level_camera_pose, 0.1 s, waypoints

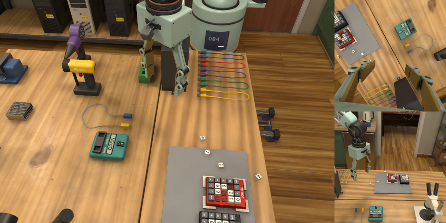R -11 551 626, -1 100 1, -74 -1 67, 112. Base. Camera 790, 0 75 67, 100 0 0
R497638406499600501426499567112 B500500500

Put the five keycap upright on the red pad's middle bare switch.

R516655399500600500452500588065
